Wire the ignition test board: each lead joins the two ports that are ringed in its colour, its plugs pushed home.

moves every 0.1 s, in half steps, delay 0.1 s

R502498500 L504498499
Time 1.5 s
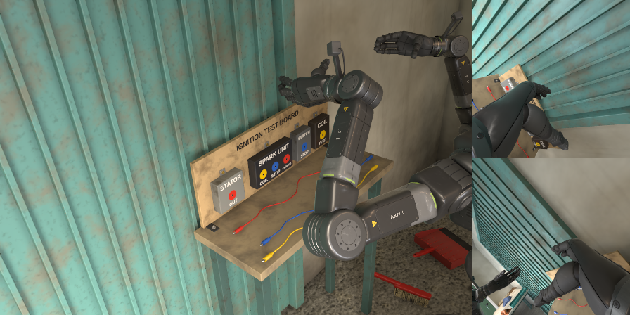C532 R609624587432501426429474565096t515488623i521606624m504606625r487607622l472604602e684703587 L532610520505501600594466496096t515512623i521394624m504394625r487393622l472396602e533655419

B504502506
B512506521
R500500502 B522510539
L491502506 B527513548
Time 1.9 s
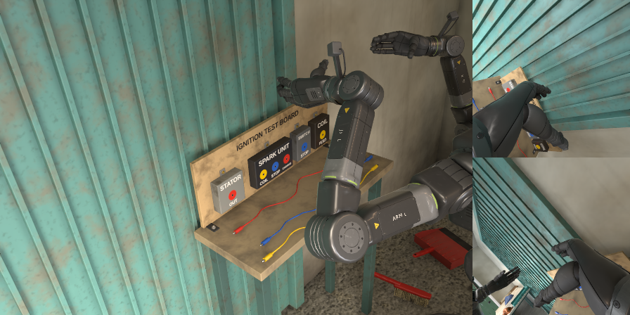C532 R597623586438501422424474560096t515488623i521606624m504606625r487607622l472604602e674703591 L525610514497501600594466503096t515512623i521394624m504394625r487393622l472396602e533655415

B526512545
B517508528
hold
hold
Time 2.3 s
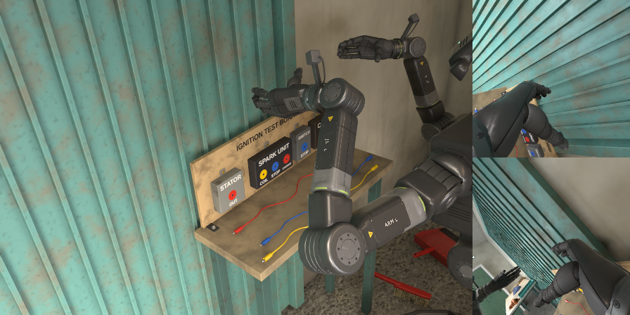C532 R581624586444501417420475554096t515488623i521606624m504606625r487607622l472604602e657703596 L514611509490501600593465509096t515512623i521394624m504394625r487393622l472396602e532655409

hold
hold
hold
hold
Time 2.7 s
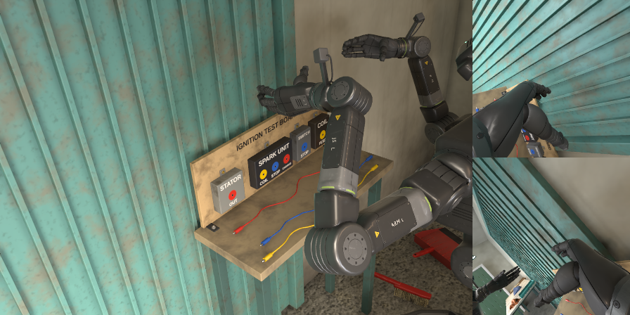C532 R584624585443501418420474555096t515488623i521606624m504606625r487607622l472604602e658703596 L517610509491501600594466509096t515512623i521394624m504394625r487393622l472396602e532655409

hold
hold
hold
hold
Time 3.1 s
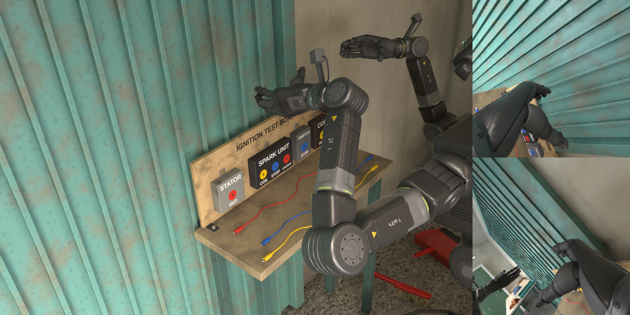C532 R584624586443501418420474555096t515488623i521606624m504606625r487607622l472604602e657703596 L516610509491501600594466509096t515512623i521394624m504394625r487393622l472396602e532655409

Li498500500m500512501r500507501l500501500
Li496500500m500543488r500533498l502518507
Li495500500m501559464r502562474l505549500
Lm502545454r502556453l507563475
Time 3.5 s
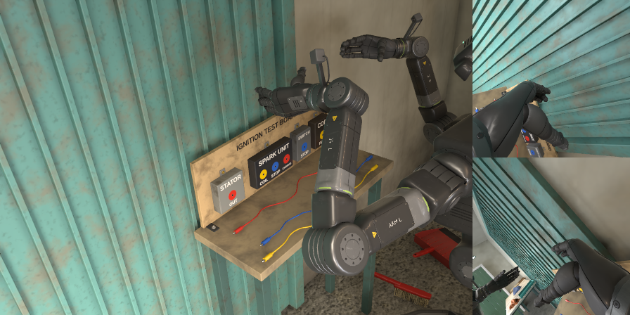C532 R583624586443501418420474555096t515488623i521606624m504606625r487607622l472604602e657703596 L516610509491501600594466509082t515512623i518394624m504435614r487428618l473416609e532655409

Li498500500m502521464r503533451l505546453
Lm501505484r502508471l503518460
Lm501502493l500501479
Lm500501495l501500496
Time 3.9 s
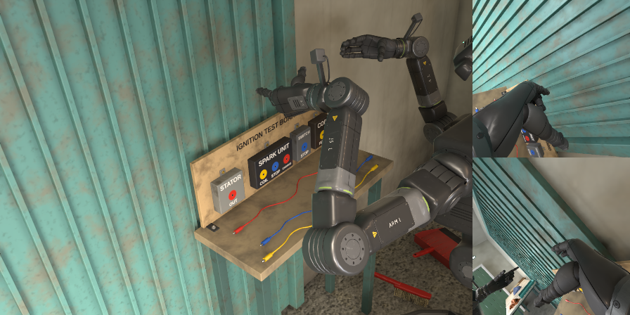C532 R583624586443501418420474555096t515488623i521606624m504606625r487607622l472604602e657703596 L516610509491501600594466509072t515512623i516395624m506456578r490461570l478462563e532655409

Rm500499500 Lr500499496l501499496
Ri498500500m500488501r500494501l500499500
Ri496500500m500457488r500467498l502482507 Lr500500498l500500499
Ri495500500m502442464r502438474l505451500 Lr500500499l500500499
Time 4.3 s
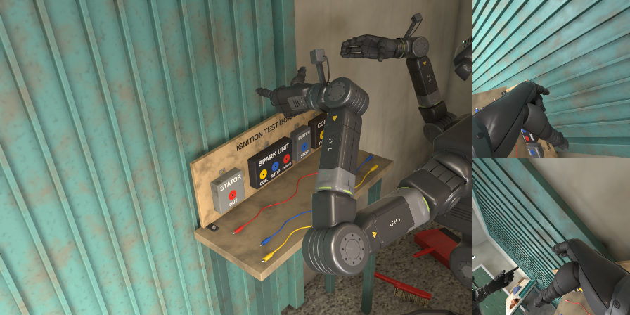C532 R583624586443501418420474555095t515488623i519606624m504590625r487597623l472600604e657703596 L516610509491501600594466509072t515512623i516395624m506457574r490460567l479461560e532655409

Rm502455454r502444453l507437475
Ri498500500m502479464r503467451l505454453
Rr502492471l503482460
Rm500498493l500499479
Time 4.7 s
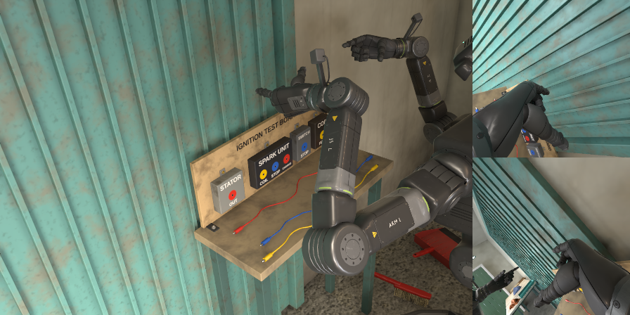C532 R583624586443501418420474555072t515488623i516605624m506544579r490540572l478538567e657703596 L516610509491501600594466509072t515512623i516395624m506457574r490460566l479461559e532655409

Rm500499495l501500496
R504500501498498498500t500505501i499495501r500501496l501501496 L500502502500502500500t500495501i499504501l500500501
R506502501494492493500t500510501i499489501 L498508502498506500500t500490501i499510501
R509504504487486489500t500512501i500489501l500501498 L495518505496510499500t500489501i500511501
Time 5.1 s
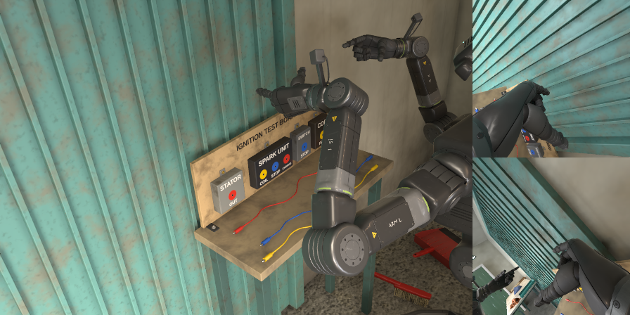C532 R584624586445501416419477553064t515493624i515600625m506543574r490540567l479539560e658703596 L516611509492502600594466508064t515508624i515399625m506457574r490460566l479461560e532656409

R513506505482480482500t500511499i500488496 L492528510494514499500t500489500i500513497
R520508506472472474500t500511494i500487488 L489540513493520497500t500489495i500513490
R524510507464464465500t500512487i501486483 L487550515491526498500t500488487i501514483
R524514507458462460500t500512484i501489486 L489554515490528500500t500488483i501511485
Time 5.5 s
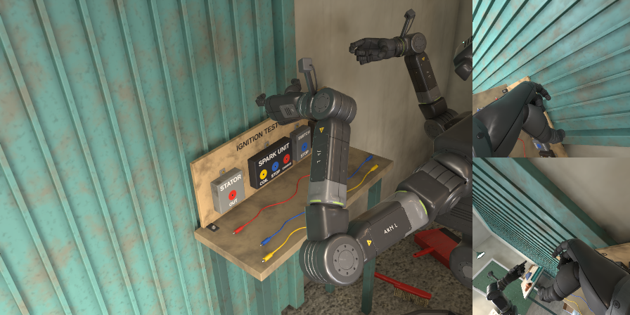C532 R587626586461493408408501539039t515508619i515581614m506543574r490540567l479539560e659700598 L514619511506506600593464497039t515492620i515418616m506457574r490460566l479461560e530666412

R526514507456464459500t501510487i502490493 L489556515490526500500t500491487i501510492
R526512507454468457500t501512493i501490498 L491556514492524500500t501489493i501510498
R525510509453470455500t501510497i501490500 L491556514492524502500t501489497i501510500
R521510510453472453500t501510499i500495500e503496503 L493554514492524502500t502490499i501505500
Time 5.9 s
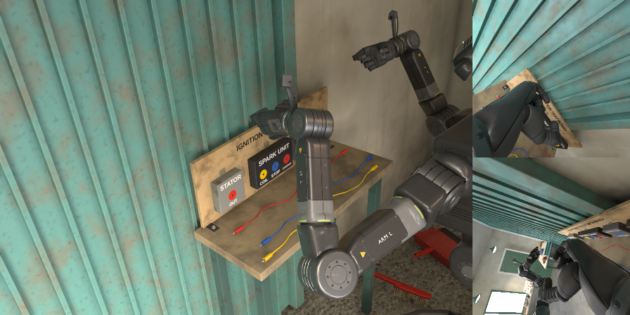C532 R592628588477472407408537511019t517522606i517569607m506543574r490540567l479539560e661698600 L512631514523512597592464483020t516479607i517431608m506457574r490460566l479461560e529678415

R519510510452474451500t500503500 L493554514490524502500t500496499i500502499
R516510509450478450500t501507497i502490495m500500498r500500498l500500498 L493554514491522504500t501492497i502510495m500500498r500500498l500500498
R515510511450482450500t500496500i500498500m500500501r500500499l501500500 L493552514491522504500t500503500i500502500m500500501r500500499l500500499
R513510511450486450500t500501501i500500501m500500501l500500501 L495550515489522505500t501499500m500500501
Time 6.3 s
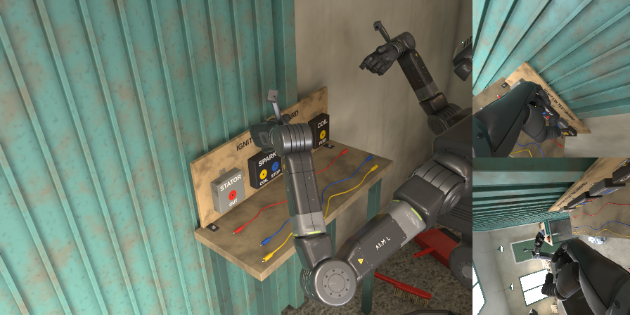C532 R595629590476446419430567477011t517527605i518563606m506543573r490540565l479539559e663698601 L510644517540520590588465469010t517473605i518437606m506457573r490460565l479461559e530685417

R509510512452488449500t501507499i501495499m500501500r500500499l500500499 L495550515487522505500t500496499i500504500m500499500
R507510513452490449500t500500501i500502501m500501500r500500501l500500501 L495548513487520507500t501483494i503515493m500500497r500500498l500499498
R505510513452492449500t501500500 L494548511485518507500t500500501i500499500m500499500r500500501l500500501
R503510514450494450500t500497501m500500501r500500501l500500501 L495546513486518509500i499493502m500500502e497484497
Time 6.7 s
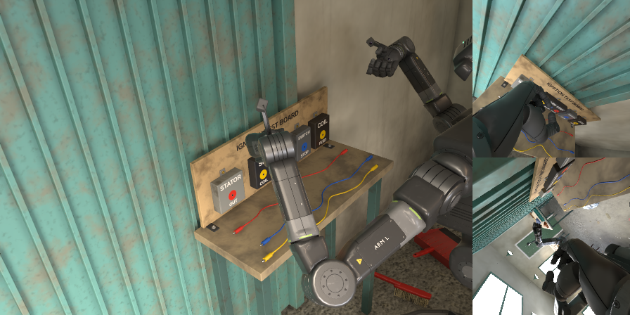C532 R595631593461435435454575452010t518529606i518564607m506544574r490540566l479539560e668699602 L509653519549528582585465461000t518463603i520446603m506457572r490460564l479460558e530686418

R501510514449498448500 L497544515484520510500i498489505m500500502e494470493
R501512514448502448500 L497544515482520510500
R499516515448504450500 L499542513480518513500
R497518515448506452500 L498540511478516513500
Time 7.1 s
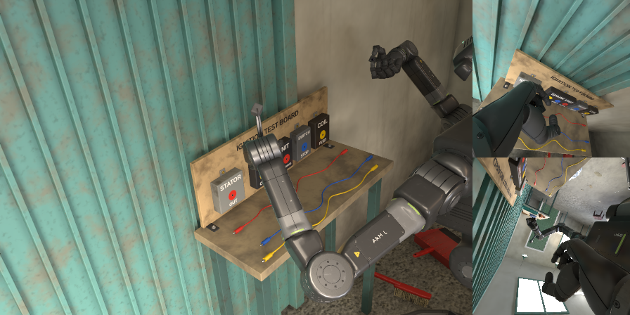C532 R594634597437434459480564426011t518528606i518566608m506544574r490540566l479539560e676701602 L508663522557542571582466454011t518472607i518435608m506456574r490460566l479461560e529679416

R495520515446510452500 L498542509479514515500
R493524514445514455500 L497542503479512515500
R492528512443516457500 L498542498477512517500
R490532510442518462500 L497542497475512518500
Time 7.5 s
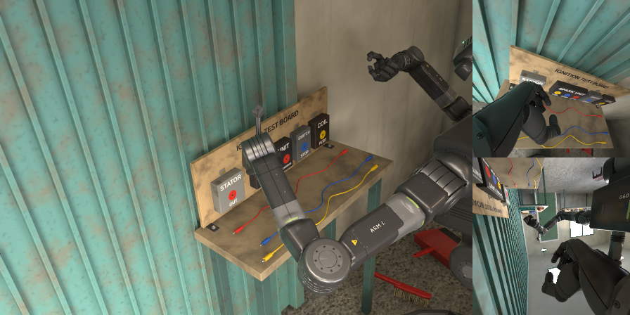C532 R591640602414450493489533406011t518528606i518566608m506544574r490540566l479539560e687702601 L507674522558560555581467451011t518472607i518435608m506456574r490460566l479461560e527673417

R490536512441522464500 L500540498476512520500
R490542512440524468500 L500542498476510522500
R492544512439526475500 L501540496477510524500
R492552512438526479500e558504483 L501542494477508526500
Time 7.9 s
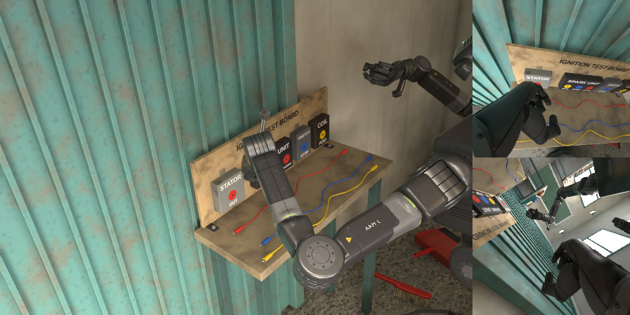C532 R588649605407470521478500402011t518528606i518566608m506544574r490540566l479539560e699703599 L506683521553574542581470450011t518472607i518435608m506456574r490460566l479461560e525675421

R492558512436528481500 L500542490477508526500
R490564510437528483500 L499544488475508528500
R488568509439526483500 L501544485475510528500
R490568508443524484500 L501540487477510526500
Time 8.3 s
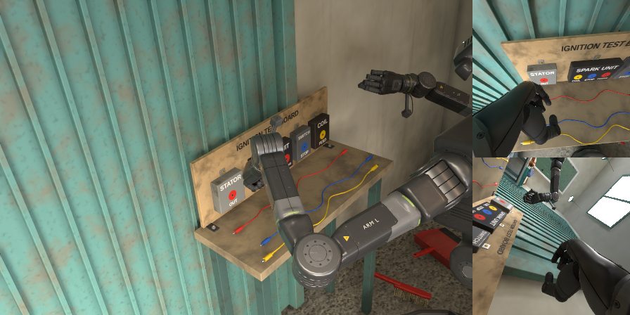C532 R585663608411497546458464416011t518528606i518566608m506544574r490540566l479539560e710698598 L505692518539588526583477450011t518472607i518435608m506456574r490460566l479461560e524675422

R495556507452522488500 L499534488479508523500
R503548505461520490500e528400523 L500530490482506520500
R506544507463518492500e514418517 L502526489484506518500
R506552507461520488500e503432516 L501530487482506520500
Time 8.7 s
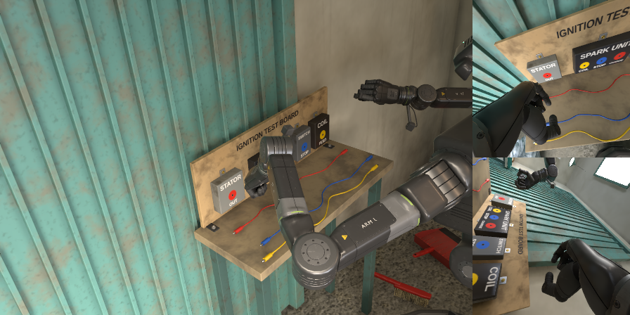C532 R585674610419519555445446437011t518528606i518566608m506544574r490540566l479539560e716680603 L505699515527596512584482448011t518472607i518435608m506456574r490460566l479461560e524676423

R504568507457526481500e489444517 L501536485479508523500
R504580507453534474500e475454518 L498542484475510526500
R507586503454540467500e464460520 L498542484475512528500
R510586498453544465500e451468521 L500544484474512528500
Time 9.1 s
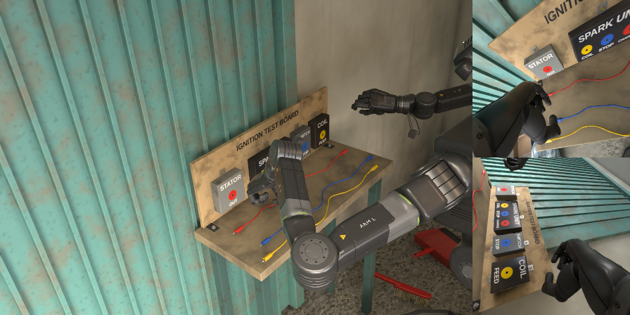C532 R587690612437549561425441469011t518528606i518566608m506544574r490540566l479539560e712670606 L504708512510599495583488445011t518472607i518435608m506456574r490460566l479461560e524678424

R515580495457546464500 L500542484475510528500
R518576490461550464500 L501540485475510528500
R521574485467554462500 L503540485477510526500
R523570483471556463500 L501538487477512526500
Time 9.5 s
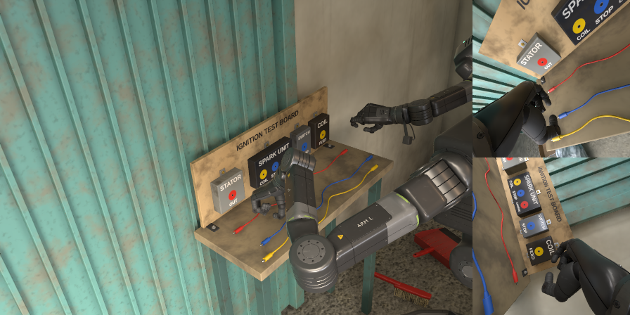C532 R591707610474576559409460512011t518528606i518566608m506544574r490540566l479539560e698668610 L503716508490597478580494441011t518472607i518435608m506456574r490460566l479461560e524681426

R525566482478560464500e390508512 L501538487477512528500
R525562482482560465500 L504538489480512529500
R519554484489556470500 L506532490483512526500
R513544487493548477500 L505526493487510523500
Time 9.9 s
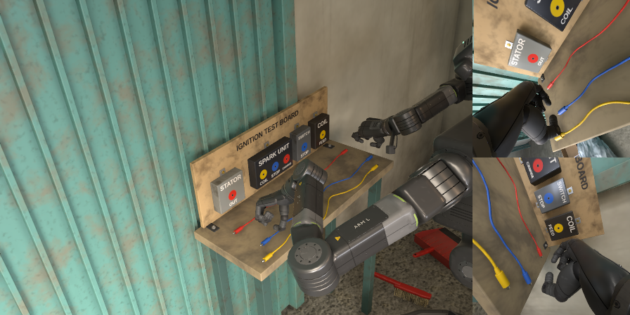C532 R598722606519585550417487554011t518528606i518566608m506544574r490540566l479539560e678671611 L502724505468588465575501434011t518472607i518435608m506456574r490460566l479461560e525685427

R510538490496540482500 L505522495490510519500
R507530494499528486500 L505516497493508516500
R505520497500518490500 L506508499496506511500
R504512499499510496500 L504502499497502507500
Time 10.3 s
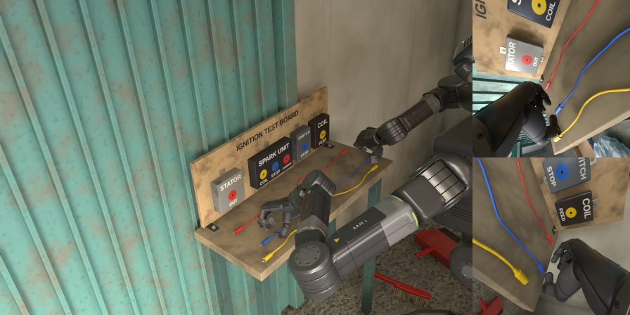C532 R599727605534583544427494568011t518528606i518566608m506544574r490540566l479539560e667675609 L502728505459584463572505430011t518472607i518435608m506456574r490460566l479461560e525687427

R502504500500506498500
L502498500
hold
R502498502
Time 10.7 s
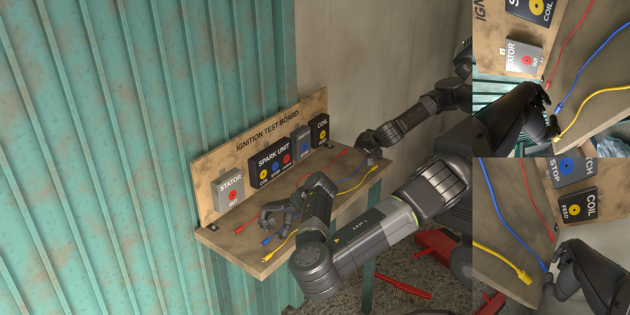C532 R599728605536583543428495570011t518528606i518566608m506544574r490540566l479539560e666676609 L502728504458583463571505430011t518472607i518435608m506456574r490460566l479461560e525687428

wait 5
R504496499 L506494499
R506496499
hold
hold
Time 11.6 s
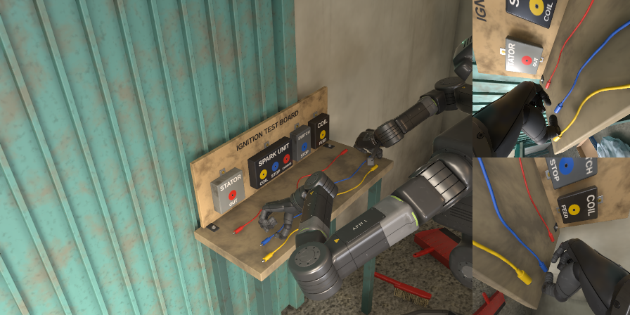C532 R600728605536583543428495570011t518528606i518566608m506544574r490540566l479539560e666676609 L502727504458583463571505430011t518472607i518435608m506456574r490460566l479461560e525687427

hold
R490516500i500499500e487502497 L499514515500502500500t500499500i500501500
R482532502500502500500t500506498i500494498m500500499r500500499l500500499 L497530525t500494498i500505498m500500499r500500499l500500499
R484536502t500502500i500498500m500500501r499500500l501500500 L499534523t500498500i500502500m500500501r499500500l501500500
R494524501t500506498i501494498m500500499r500500499l500500499 L500524508t501495498i501505498m500500499r500500499l500500499
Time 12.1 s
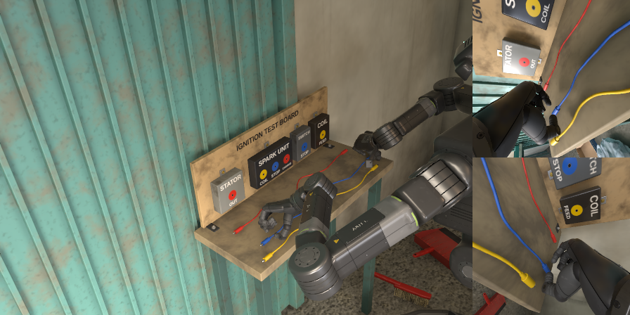C532 R597732605537582543429495570007t518531606i518563607m506544574r490540566l479539559e663678608 L502732507458583463571505430007t518469606i518437607m506457574r490460566l478461559e525691430

R502512500t501512495i502489494m500500497r500500497l500500497 Lt501490496i502510496m500500497r500500497l500500498
Rt500499500i500498500m501500500r501500500l501500500 L504502499t500501500i500502500m500499500r500499500l500500501
R504498499t500496502i499504502m500500502r500500501l500500501 Li499496502m500500501r500500501l500500501
Rt499492504i498508504m500500502
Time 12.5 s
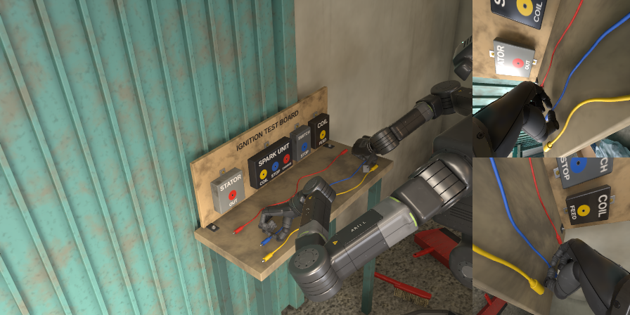C532 R597734605537583543429495570002t518534605i518559606m507543573r491540565l479539559e663679608 L502734508458583463571505430002t518466605i518441607m506456573r490460565l479461559e526692431

Rm500500501l500500501 Lm500500501
Rt500503501i501496501 L504498499t500497501i501505500
R502500500t500505500i501495500 L504500499t500496501i501505500
R502502500i501495500 Li501505500
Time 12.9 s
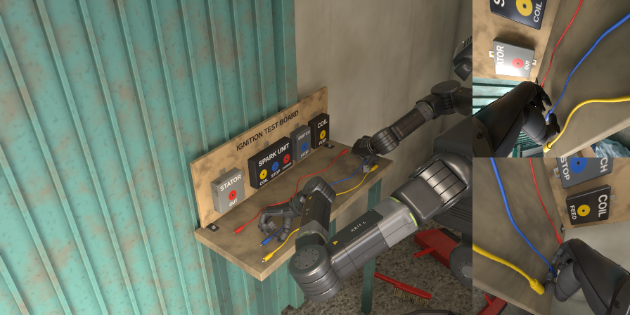C532 R597734605537583543429495570003t518534607i519559608m507543574r490540566l479539560e663679608 L502734508458583463571505430003t518467607i519441608m506456574r490460566l478461560e526692431

R502504500i500495500 L502502500t500497500i500505500
R502504500i500495500 L502502500i500505500
Rt500501500i500495500 Lt500498500i500505500
R504502499t500502500i501495500 Lt500498500i501504500
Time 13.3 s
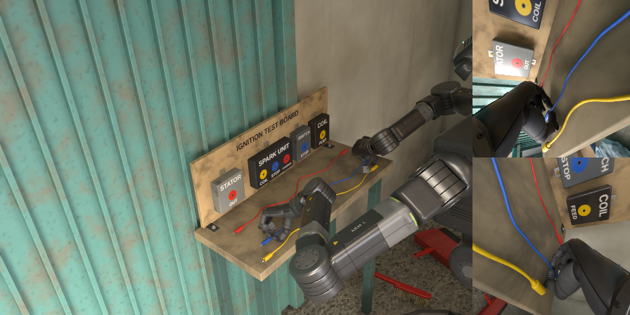C532 R597735605537583543429495570000t517536606i519555608m507543574r490540566l479539560e663679607 L502735508458583464571505430000t518464606i519445608m506456574r490460566l478461560e526692430

Rt500499499i500498499 Lt500499500i500500499
Rt501504497i501495497m500500498r500500498l500500498 Lt501498498i501504498m500500499r500500499l501500499
Rt501510495i502490494m500500497r500500497 Lt501493495i502509495m500500497r500500497l501500497
Rt501512494i502489493m500500497l501500497 Lt501489494i502512493
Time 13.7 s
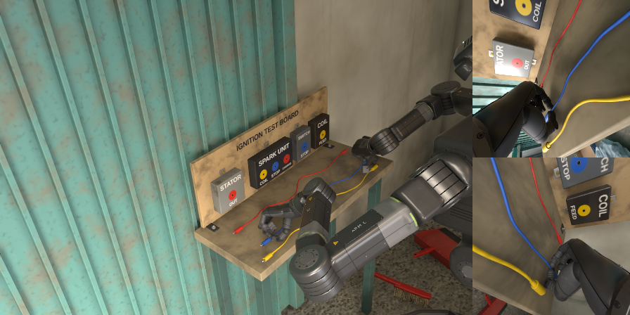C532 R597735605536583543429495570000t517536606i519554608m507543573r490540564l479539558e663679608 L502735508458583464571505430000t518464606i520446608m506456573r490460565l479461559e526692430

Rm500500497r500500497l501501497 Lt501489494m500500497r500500497
Rm500500497r500500497 Lm500500497r500500497l501500497
R503496497m500500497l500500498 L502494500m500500497
R501484496498498500500m500500497r500500497l500500498 L502482502500502500500i501509495m500500497r500500497
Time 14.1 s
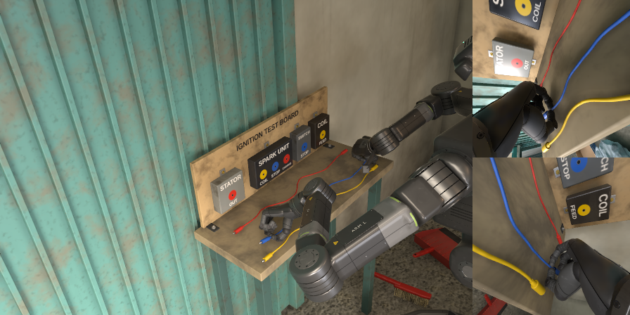C532 R597735605536583543429495570000t517538605i521553607m507544569r490540561l479540555e663679608 L502735508458583464571505430000t517462605i520449606m506456570r490460562l479461556e526692431

R497474497498490502500 L505470505502510500500t502492496i501508496m500500497r500500497l500500498
R495466497499480504500t501506497i499493497m500500497r500501497l500501498 L508464510504520499500t501495498i500505498m500500497l500500498
R492466493497472507500t501503499i499495498m500500497l500501498 L514464515506528499500t502496498i501504498m500500497r500499497l500499498
R486464491496466509500m500500497r500501498l500501498e531470512 L517464523508534498500m500500497
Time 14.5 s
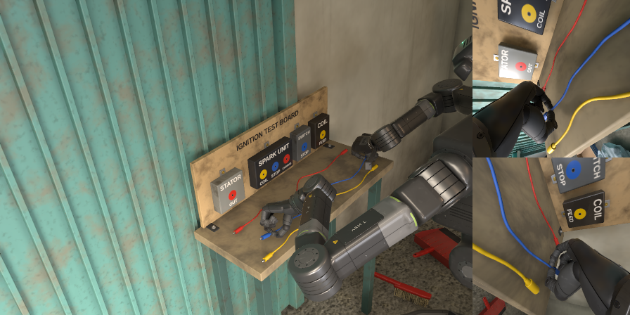C532 R596730604531584545423494564000t517538605i519553608m507544566r490540558l479540553e667676609 L503730510455584469564506424000t516462606i519449607m506456566r491460559l479461553e525688428

R479464488496462509500m500501498l500501498 L521464530507538496500t502495498l500499499
R475466487497462507500t502505498m500501498r499501499 L522466536509538496500m500499498r499499499l500499499
R470470484495462507500 L526468541509538496500
R466472483496462509500 L529472547509538496500
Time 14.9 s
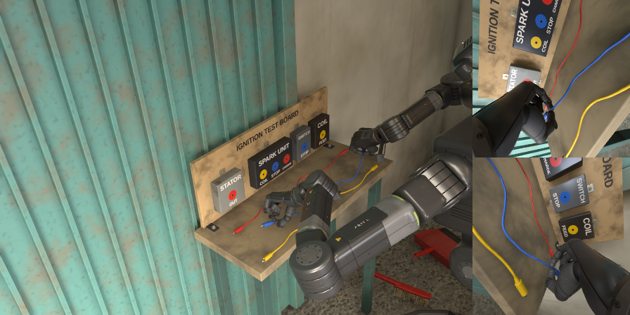C532 R590724602515586549410491543000t517537606i519553608m507544563r490541557l478541551e672671611 L506723517451586485543509410000t517462606i520449607m506456563r490459557l479459552e525682424

R465474481496462509500r500501499 L532474550507538496500t502494497i501506497r500498499l500499499
R463476482496460509500 L533476554507538496500t502493496i501507496
R461478482496460509500e515486503 L533478556509538496500t502494497i501506497e494496511
R459482482496462509500i501494497r500501500e511486502 L533480556509538496500t501495498i499504498
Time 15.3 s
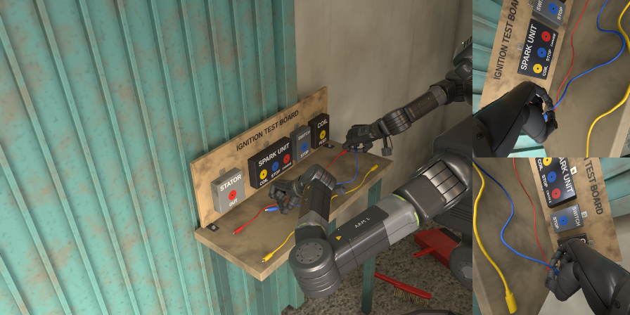C532 R582719598497588548402487517000t517537606i519553608m507545563r490542556l478542551e676669611 L512719528452588503518513403000t517462606i521450607m506455563r490457556l478458551e524682426

R457484483496462509500i501495497 L531482557509538496500t501496498i499503498
R455486483496462509500i501494497 L531486559509540496500m500500502r500500501l500501501
R456486485496462509500t502507497i501493496 L529486559509540496500t502495498i501504497
R458490485496462509500t502508496i501492495 L529490559507538496500t502494498i501505497m500500501
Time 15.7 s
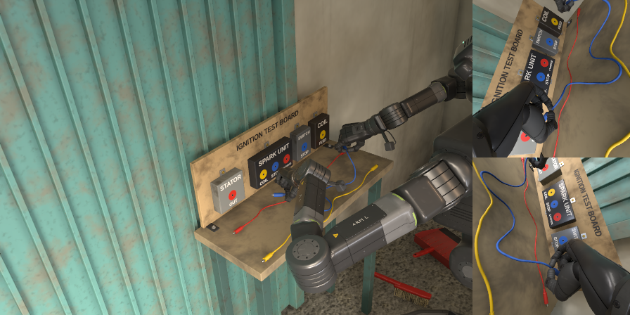C532 R572716595480588543402482492000t517537606i520553608m507545563r490543556l478542551e676667611 L518716540458588520492519402000t516462606i520449608m506455563r490457556l478459551e523684431

R458492487495462507500t501505498i500495497m500501500r500500499 L527492557507538496500l501499500
R461494488495462507500t501506497i501494496 L524494554507538496500m500500499r500500499
R461494490496460509500t501505498i501495497e484468500 L521494551509538496500
R463498492494460510500t501506497i501494496 L517496548509538496500t501494497i500506496m500500499
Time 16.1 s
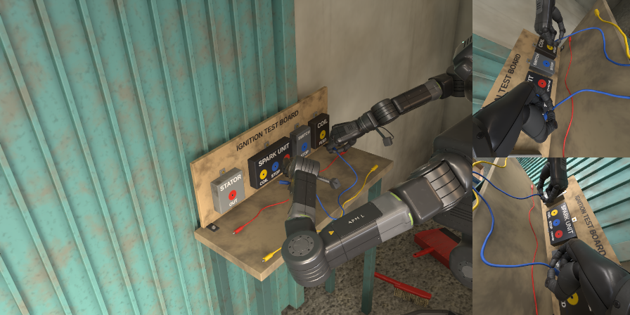C532 R563715592466588533409477467000t517537606i519553608m507545562r490543556l478541551e673663611 L523715552467588535468524408000t517462606i520449608m506455564r490457556l479458551e521686438

R470498492493464508500t502507497i502493496 L513498540507534496500t502492496i501507495
R477498497495472507500t502509496i502492495 L507498531508528498500i501508495
R475498497498480509500t502507497e439402475 L505500521506524499500t503490495i502509494
R480498502498480509500t501505498i499495497e418368455 L502500518506522499500t502494497i501506496m500500499r499499499l500500499
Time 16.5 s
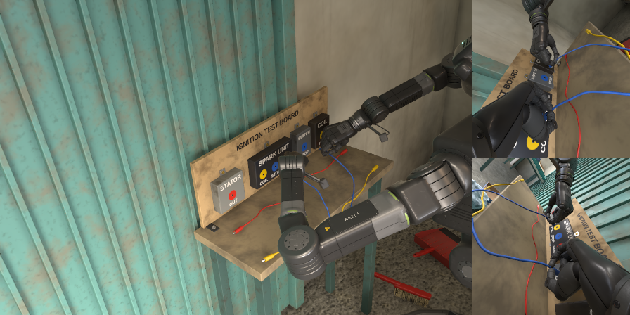C532 R556715590455587521420471448000t517538606i523552608m507545563r490543556l478541551e666649609 L525715560478586545449530419000t516462606i519449608m506455563r490457556l479458551e520688443

R487496507499476506500e418380444 L500500516505524497500t502495497i501505497
R494502510498474502500i497495497e437434457 L498502517505526497500
R495502507497478503500e458484479 L497500515506522499500
R499506504496484501500 L500502510504514499500
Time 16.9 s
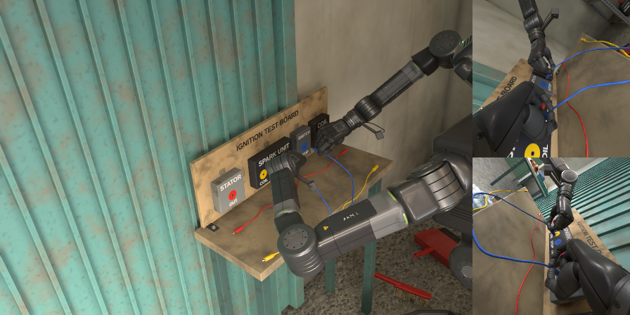C532 R552715591449585512430467436000t517537606i520553608m507545563r490543556l478541551e653634601 L525715564488585551437534430000t516462606i520449608m506455562r490457555l478458550e521691448

Re492508500 L501498504502508500500
L502496500
R502498500
hold
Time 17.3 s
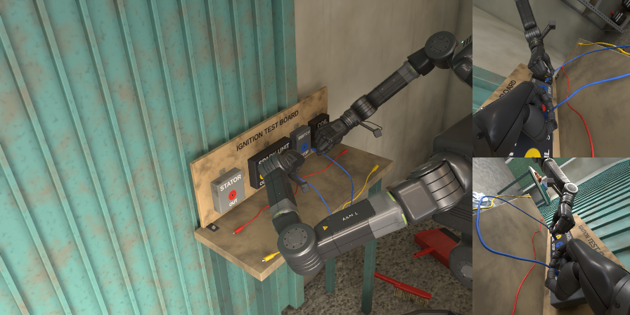C532 R552716592448585509434466433000t517537606i519553609m507545563r490543556l478541551e652634601 L525716565491584553434535434000t517462606i520449608m506455562r489457555l478458550e521692449

hold
hold
hold
R491500506493510497500e495514503 L495494505495496497500
R480502513489518494500e488518503 L486492511493494495500
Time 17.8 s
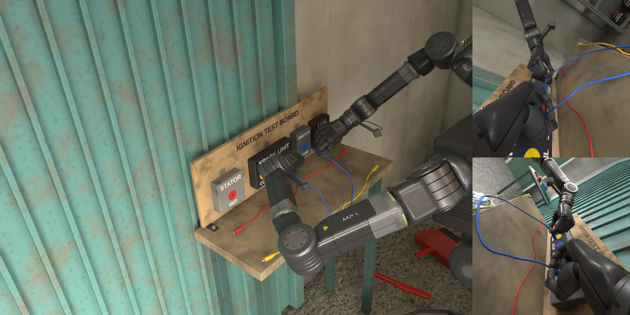C532 R551716592448585509433466434000t517537606i519553609m507545563r490543556l478541551e652635601 L525716565491584553434535433000t517462606i520449608m506455562r489457555l478458550e521691450

R477502517490516494500e484514500 L483494516495494495500
R483498514e483506496 L485496516
R490498510e489508498 L492500510e500506510
R494496510e494510499 L493496508e499496513
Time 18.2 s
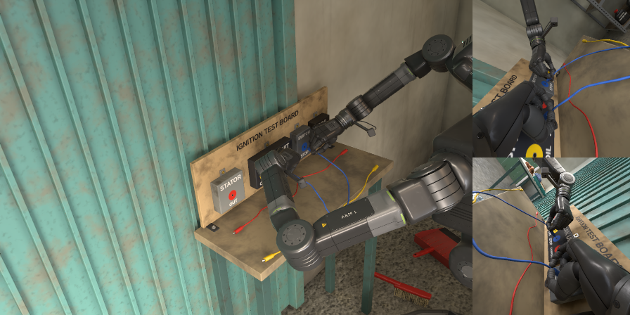C532 R547717595452587508427465442000t517537606i519553609m507545563r490543556l478541551e649637601 L521716568492586550437534430000t517462606i520449608m506455562r489457555l478458550e520692453

R495496507e494510501 L495494507
R497498505e500510502 L497496507500500502500
R498500502503502505500 L497500505503498505500
R499492506511506512500 L497496505510494510500
